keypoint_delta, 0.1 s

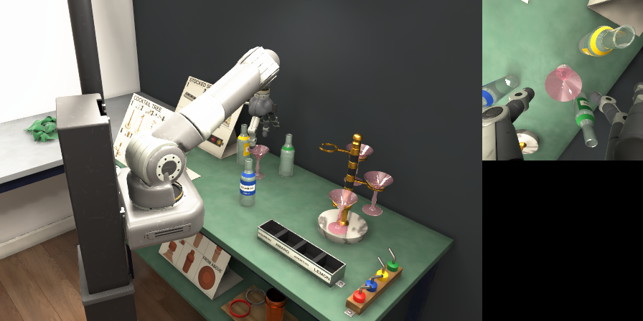R 93 700 1527, -1 100 -3, 43 3 90, 106, tips 0 -66 176, 30 124 157, 0 64 178, -30 125 157. Base. Camera 879, 1 47 88, 100 -3 0

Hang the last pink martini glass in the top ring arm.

R500525498496500499502499506t500500500i500500501m500500500r500500500 B500500500
